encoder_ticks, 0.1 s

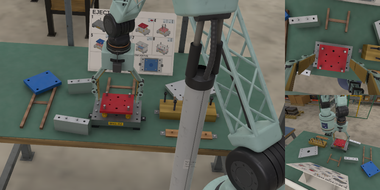R joints -39 35 118 0 27 38, 550 418 110, 0 1 -100, 0 -100 -1, 148. Torso joints 163. Base. Camera -619 326 1069, 78 -1 -63, 3 -100 5
1607,2448,3389,2052,2351,2486,148,163,0,0,2048

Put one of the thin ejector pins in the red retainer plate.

1607,2439,3384,2052,2366,2486,148,163,0,0,2048
